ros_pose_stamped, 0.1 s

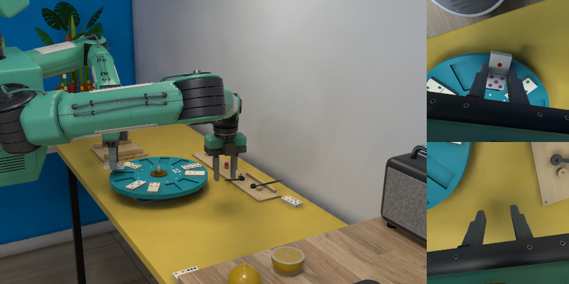R 621 -189 844, -1 1 -100, 98 -18 -1, 39. L 377 66 839, -1 1 -100, 44 90 0, 29. Base. Camera -94 -1458 1461, 44 83 -33, 88 -47 0
right_pose: {position: {x: 0.6212, y: -0.1891, z: 0.8445}, orientation: {x: -0.769, y: -0.639, z: 0.000, w: 0.005}}
right_gripper: {position: 0.0388}
left_pose: {position: {x: 0.3774, y: 0.0660, z: 0.8393}, orientation: {x: -0.226, y: -0.974, z: -0.004, w: 0.005}}
left_gripper: {position: 0.0288}
base: {forward: 0.0000, left: 0.0000, turn_left: 0.000}

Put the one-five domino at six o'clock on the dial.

right_pose: {position: {x: 0.6682, y: -0.2133, z: 0.8442}, orientation: {x: -0.737, y: -0.675, z: -0.004, w: 0.004}}
left_pose: {position: {x: 0.3830, y: 0.0190, z: 0.8355}, orientation: {x: -0.080, y: -0.997, z: -0.001, w: 0.001}}
left_gripper: {position: 0.0158}
base: {forward: 0.0000, left: -0.0001, turn_left: 0.000}
